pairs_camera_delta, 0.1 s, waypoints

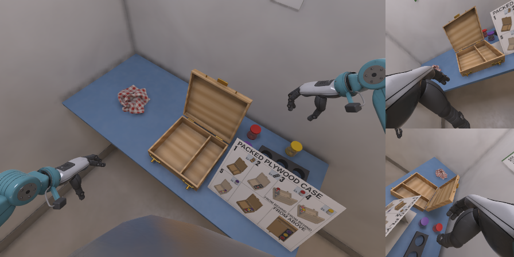R 354 -54 639, 4 62 78, -66 -57 49, 49, tips 15 15 124, 21 79 125, 4 79 125. L -337 170 656, 10 60 80, -28 78 -55, 96, tips 15 12 123, 21 -106 124, 4 -106 125. Base. Camera 922, 6 -54 -84

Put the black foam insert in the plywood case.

R: position x=-1 y=+0 z=+1 grip=+1 thumb thumb_x=-1 thumb_y=+0 thumb_z=+0 index index_x=+0 index_y=+0 index_z=+0 middle middle_x=+0 middle_y=+0 middle_z=+0 | L: position x=-1 y=-1 z=+1 rotation rx=-0.2 ry=-0.1 rz=+0.0 | base forward=-23 left=-100 turn_left=+4.7
